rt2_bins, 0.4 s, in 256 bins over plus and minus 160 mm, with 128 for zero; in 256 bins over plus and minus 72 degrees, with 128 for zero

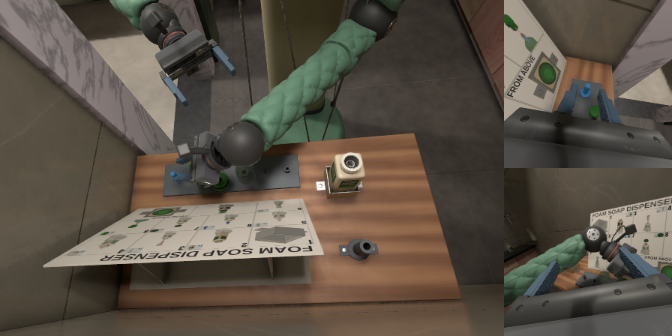R 391 -184 229, 74 66 -7, 67 -75 -1, 110. L 535 -263 88, 9 -81 -58, -99 -11 0, 38. Camera 752 8 690, -36 -15 -92, -12 99 -12

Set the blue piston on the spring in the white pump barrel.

0 128 128 128 128 128 128 0 129 113 113 128 128 128 168
